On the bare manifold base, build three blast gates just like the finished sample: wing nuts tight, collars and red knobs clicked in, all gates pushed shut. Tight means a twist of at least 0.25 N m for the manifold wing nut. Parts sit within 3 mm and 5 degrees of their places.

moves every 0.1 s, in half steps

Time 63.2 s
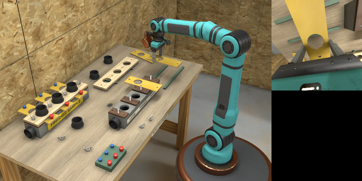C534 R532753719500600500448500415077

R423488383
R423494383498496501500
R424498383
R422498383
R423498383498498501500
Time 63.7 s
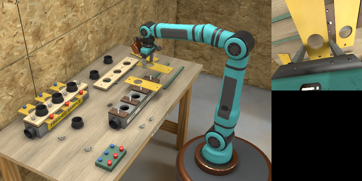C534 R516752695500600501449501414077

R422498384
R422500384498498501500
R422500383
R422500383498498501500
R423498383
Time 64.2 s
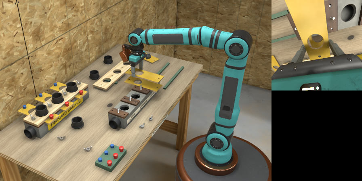C534 R499752671500600501450501413077

R424502385498496501500
R427510390
R436528403
R447542422
R466544448
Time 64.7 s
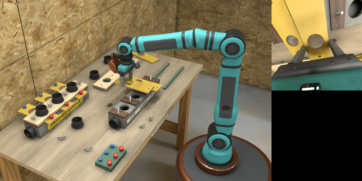C534 R485755650500600501452501412077

R482538471
R493522488
hold
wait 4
R503498501
R502498503
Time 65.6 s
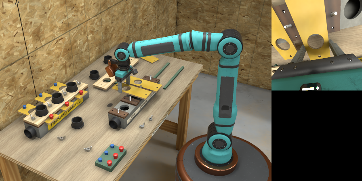C534 R482761646499600500452500412077

hold
hold
hold
hold
R503504501
R503512501
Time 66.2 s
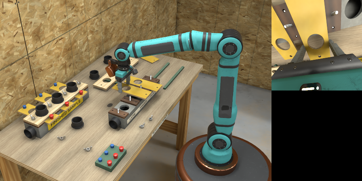C534 R482761647499600500452500412077

R503520501
R502522499
R503522498
R503520498
R503516501
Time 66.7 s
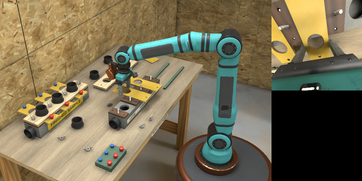C534 R482766646499600500452500412077

R503510501
hold
R502500499
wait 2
R502500499500500500510
hold
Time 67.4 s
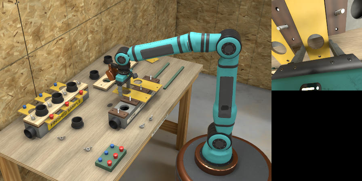C534 R482767647500600500452500412077

hold
hold
R501492502
R501482502
R503468510
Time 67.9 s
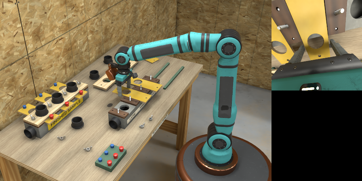C534 R482766647500600500452500412087

R505454522500502500500
R510452547
R515464576500504500500
R518478605500506500500
R522490623500506500500
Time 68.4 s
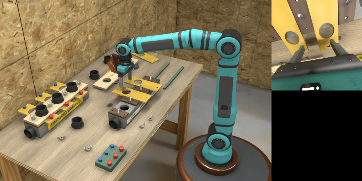C534 R484759660500600500449500414087

R522496633500508500500
R524498637
R523498638502508499507
R525498638502506499500
R524498639503508501500
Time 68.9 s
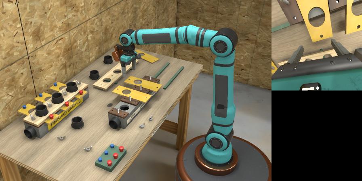C534 R489759689500600499445499416094

R524500639503506501500
R523500639503506501500
R524498638502506499500
R522498638502508499500
R524498638502508499500
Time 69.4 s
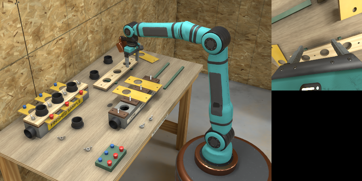C534 R493759718500600499441499419094

R523498637502508499500
R523500638502506499500
R524498637503506500500
R524498638503506500500
R524498637503508500500
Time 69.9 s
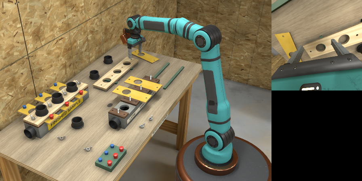C534 R498759747500600500437500422094

R522498636502508499500
R523506634500506500500
R522516631500506500500
R522534626500506500500
R520552620502506499500
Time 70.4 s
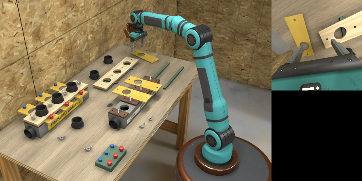C534 R502762775500600499433499426094

R519566614503506500500
R518574606503506500500
R515568587
R512554563
R508532537501502499500
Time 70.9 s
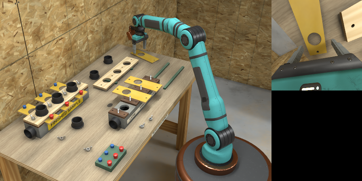C534 R505777795500600499431500428094

R505512517
hold
R500498500
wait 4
R500496494
hold
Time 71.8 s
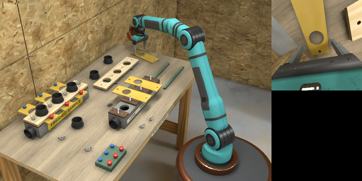C534 R506778797500600500430500428094

hold
hold
hold
R501508496
R502520493
R502530493
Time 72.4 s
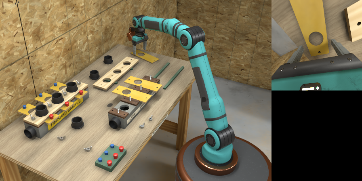C534 R506779796500600500430500428094

R501528496
R501520496
R501512499
hold
hold
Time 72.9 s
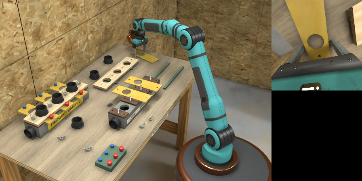C534 R506784796500600500430500428094

hold
R500496497501500501460
R500496497501500501460
R500496497500500500460
R500496497500500500490
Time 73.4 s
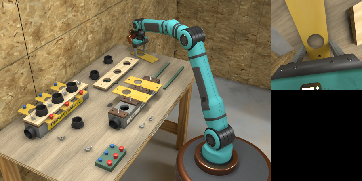C534 R506784796500600500431500428078

R500496497500500500490
R501496499500500500490
hold
hold
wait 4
R500486492
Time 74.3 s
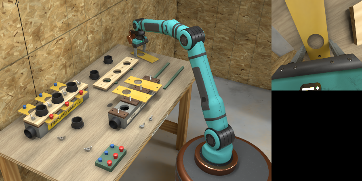C534 R506784796500600500431500428077

R499474484
R495450466500498500500
R489430446
R484412426500496500500
R481404410
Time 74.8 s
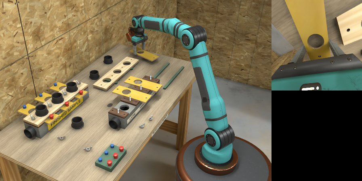C534 R504775788500600500431500427077

R480404400500496500500
R479406396500496500500
R478416392499494501500
R476424386
R475442377497494500500
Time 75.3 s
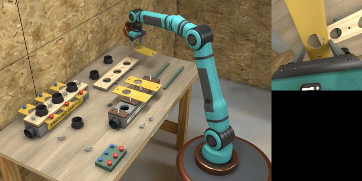C534 R499756767500600500434500425077

R472460369499494499500
R472478365
R471488364500494500500
R472494364
R471496362498494501500
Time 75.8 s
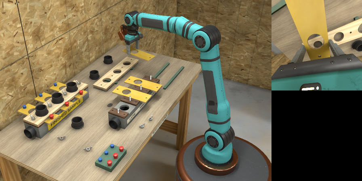C534 R493751739500600501437501422077

R473496362498494501500
R472496363498494501500
R472496361500494500500
R472498362499494498500
R471496363499494498500
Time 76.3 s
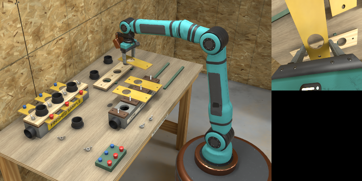C534 R487751711500600501440501420077

R471498364497494500500
R471496363498494501500
R472496362498494501500
R472496363498494501500
R471498364
